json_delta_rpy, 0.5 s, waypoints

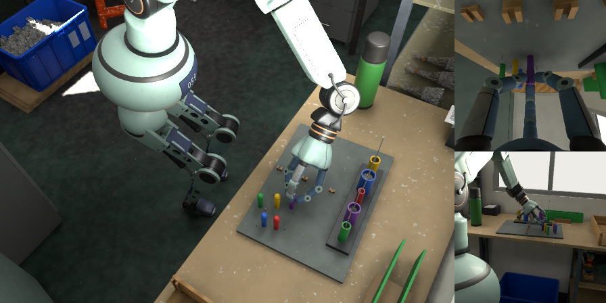R 449 -400 61, -24 -67 -71, 69 -63 36, 12, tips 0 -14 146, 13 8 146, -11 6 146. Base. Camera 498 -890 905, -23 55 -80, 96 28 -8

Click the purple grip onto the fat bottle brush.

{"arm": {"position": {"x": 0.0, "y": 0.1, "z": 18.9}, "grip": 0.00, "thumb": {"thumb_x": 0.0, "thumb_y": 10.5, "thumb_z": -4.7}, "index": {"index_x": -12.7, "index_y": -7.7, "index_z": -7.7}, "middle": {"middle_x": 12.3, "middle_y": -7.6, "middle_z": -7.3}}, "base": {"forward": 0.1, "left": 0.1, "turn_left": 0.0}}
